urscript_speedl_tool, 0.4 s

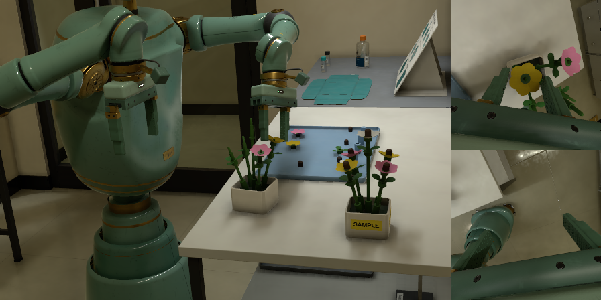R -203 374 1185, 0 100 0, -42 0 -91, 110. L 81 486 1473, -7 92 -38, -79 -28 -54, 51. Base. Camera 1457, -3 33 94, 100 8 0

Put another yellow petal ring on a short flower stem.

speedl(in_tool([0.000, 0.000, 0.000, 0.00, 0.00, 0.00]), a=5) # right
rq_move(0) # right
speedl(in_tool([0.007, 0.001, -0.013, 0.00, 0.00, 0.00]), a=5) # left
rq_move(137) # left
set_base([0.000, 0.000, 0.000])
